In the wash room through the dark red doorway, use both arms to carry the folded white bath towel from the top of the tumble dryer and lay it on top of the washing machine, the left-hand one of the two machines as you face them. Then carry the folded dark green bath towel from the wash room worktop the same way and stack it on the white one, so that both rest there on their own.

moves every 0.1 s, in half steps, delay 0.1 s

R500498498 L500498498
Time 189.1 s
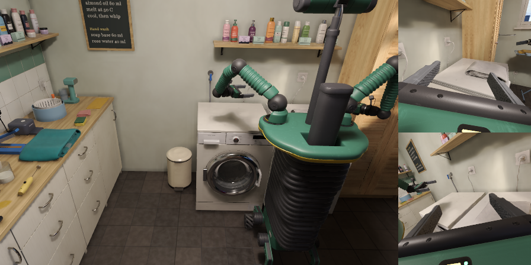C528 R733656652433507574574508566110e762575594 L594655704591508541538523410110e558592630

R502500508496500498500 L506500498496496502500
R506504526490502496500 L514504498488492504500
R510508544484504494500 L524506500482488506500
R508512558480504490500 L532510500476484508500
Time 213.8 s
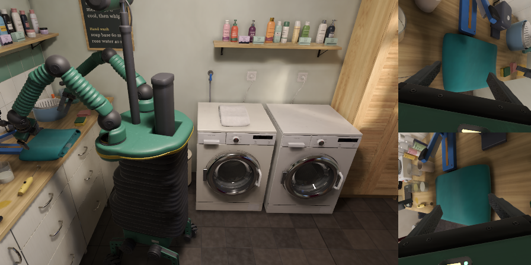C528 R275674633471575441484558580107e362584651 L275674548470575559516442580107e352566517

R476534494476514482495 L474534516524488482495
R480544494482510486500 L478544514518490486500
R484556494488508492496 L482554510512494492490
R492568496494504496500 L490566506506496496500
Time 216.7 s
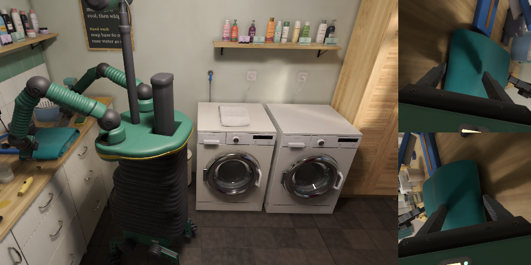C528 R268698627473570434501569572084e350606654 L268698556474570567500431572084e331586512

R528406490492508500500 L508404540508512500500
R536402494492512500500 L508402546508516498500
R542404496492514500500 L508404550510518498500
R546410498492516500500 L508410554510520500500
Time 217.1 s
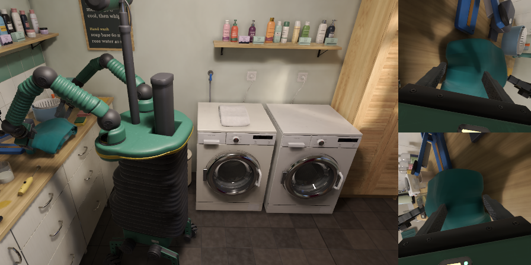C528 R273681630468570436506569572084e358590653 L268681559479570568505431572084e338577517

R548416500492516500500 L508416556508522500500
R544428496490514500500 L508428554508520498500
R534442492490510502500 L508442548508516498500
R518466484492504502500 L508464538508510498500
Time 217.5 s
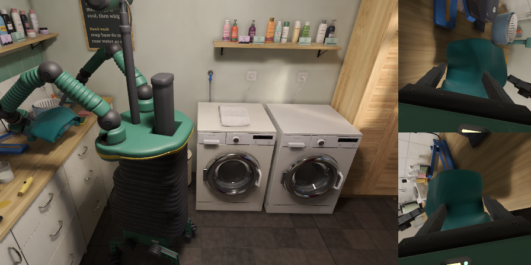C528 R283664635459570441516569570084e372574650 L268665566488570571515431571084e342573521

R506484478
hold
hold
B499500499
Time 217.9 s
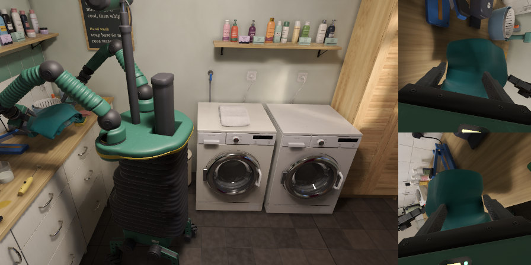C528 R285661636457570442518569570084e376571649 L268661567491570571517431570084e342573521

B493500493
B483500483
R506492476492498502500 B470500471
R510488476 B459501459
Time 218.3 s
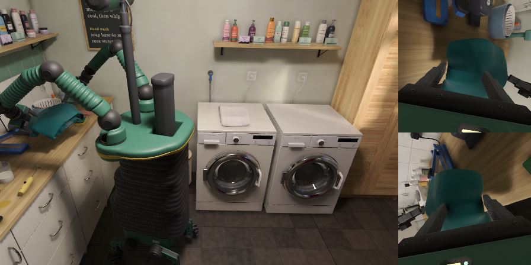C528 R289661638456570443520569569084e381571649 L270662570493570571519431570084e344573523

B450501450
B443502444
B439502439
B438503437
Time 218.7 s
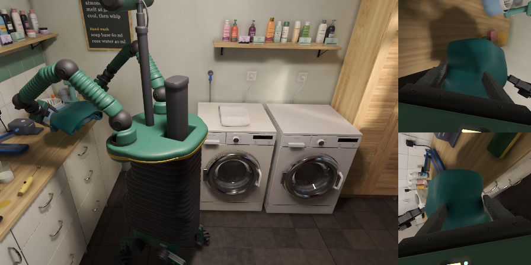C528 R322661651448570450530569565084e413571647 L293661586503570571529431566084e358573528

B439503439
B443502443
B450501450
B458501459
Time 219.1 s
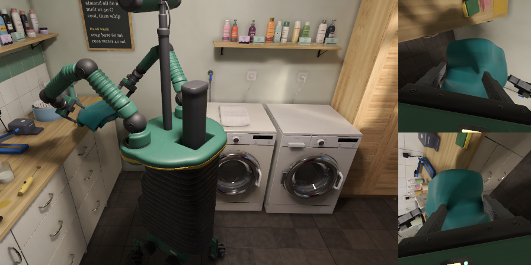C528 R369660659439569462543569558084e461571636 L328661602518570569542431559084e380573532

B469501469
B481500480
B492499491
B494494490
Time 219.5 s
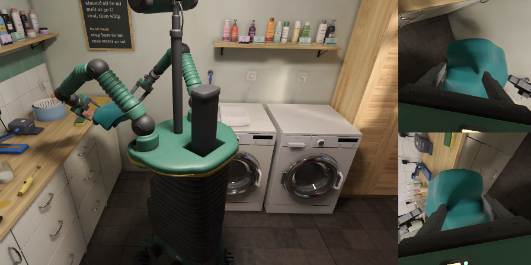C528 R388660659436569467547569554084e473571631 L342660605523570568547431555084e386573532

B487485478
B477475464
B468467453
B462461444
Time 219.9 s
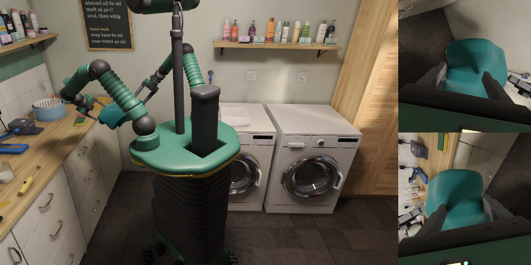C528 R405661667434570473553569550084e497571632 L355662617530569565551430551084e400573542

L538486520506502496500 B458459438
B457459437
B459462440
B465467447
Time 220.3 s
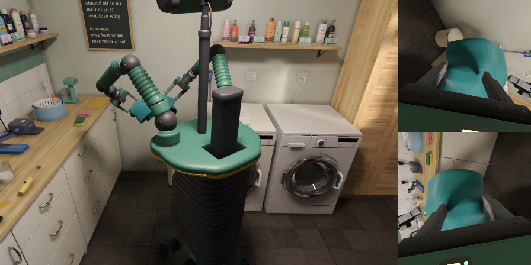C528 R454661679430569484559570540084e530571629 L396661639539570559559431542084e421573555

B472473457
B480481469
B490490484
B498494493
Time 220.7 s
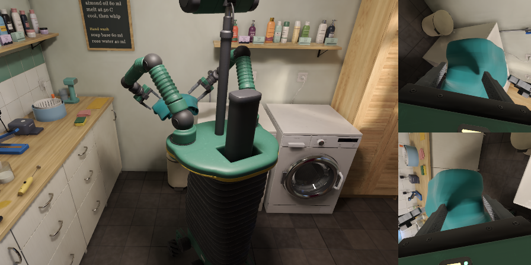C528 R491661681428569494564570532084e559571622 L428660649547570554565431533084e440573563

B502487490
B504474481
B504461471
B505450463
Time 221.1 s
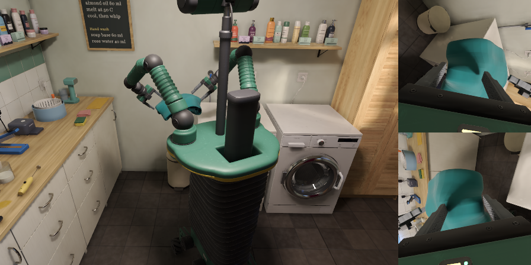C528 R500660685429571498567568529084e574571625 L436662656551569552565430529084e452573574

B505443458
B505439454
B505439453
B505442454
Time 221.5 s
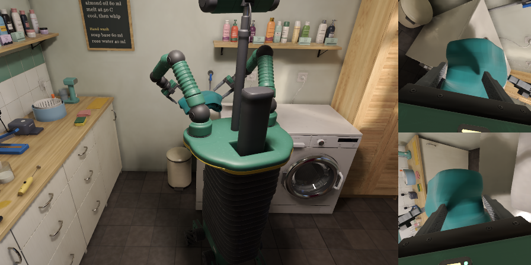C528 R542661701428569506569569521084e600571630 L474661680556570545569431522084e474572592

B505447457
B504454463
B503463471
L514494496 B502474479
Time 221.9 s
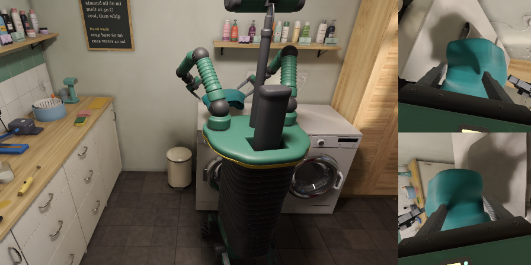C528 R585661710429569515571570512084e632571632 L515661698561570537571431513084e502573611

B502487489
hold
hold
hold
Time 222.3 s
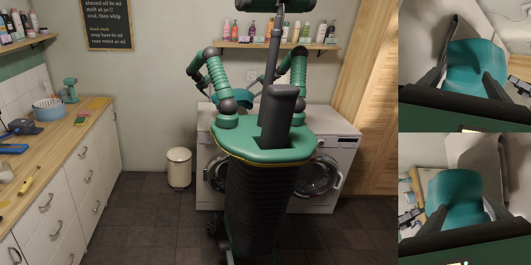C528 R597661711430569518571570509084e641571632 L527661702562570535572431510084e510573616

hold
hold
R490496496 L538492504 B500500500
R496498506498500508500 L542494520500504492500
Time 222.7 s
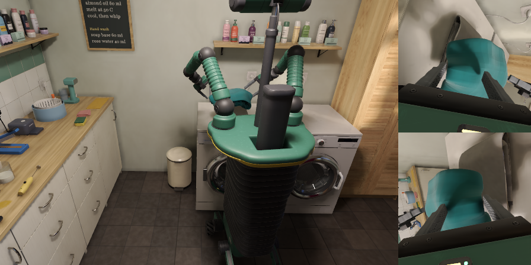C528 R595661711431570518572569509084e641571632 L525661702563569535571431510084e510573616

R502500520498504508500 L548500542500508492500
R510506536498506508500 L556504564502510492500
R518512546500508508500 L564510576502512492500
R522520548500510508500 L570518580502512490500
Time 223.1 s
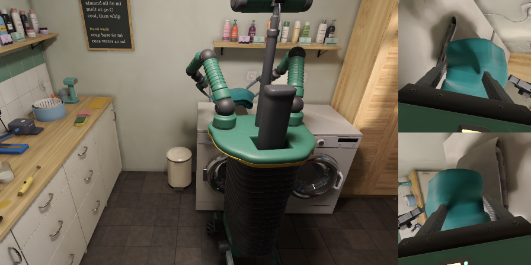C528 R600662716431569520572570506084e643574635 L530662710564570532572431507084e511578622

R520528546500510508500 L568528574502512490500
R510542532 L558542554
R496556518500502508500 L546554532502504492500
R484564504 L534560514
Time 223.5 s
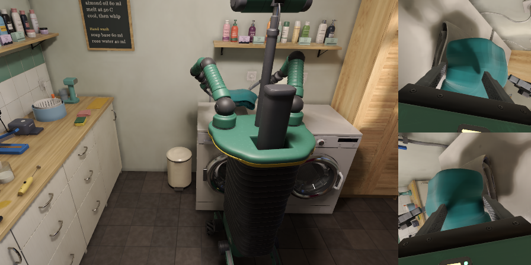C528 R609671727432569525572570501084e647584644 L538672726566570527572431502084e512596637

R478564496500500506500 L526562502500502490500
R474558494 L522562496
R474552494 L522554496
R476542496 L524542498
